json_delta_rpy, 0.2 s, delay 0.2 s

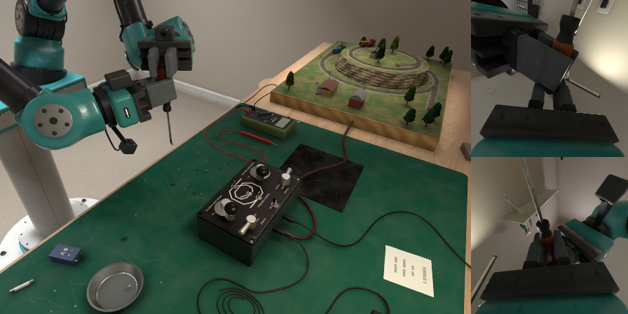R 831 -81 220, 46 88 11, -88 47 -8, 17. L 832 -86 264, 53 -84 7, 85 53 2, 17. Camera 1196 -489 465, -37 71 -60, 87 49 4

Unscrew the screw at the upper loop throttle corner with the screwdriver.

{"right": {"position": {"x": 0.0, "y": 0.1, "z": 0.0}, "grip": 0.30}, "left": {"position": {"x": 0.0, "y": 0.1, "z": 0.0}, "grip": 0.00}}
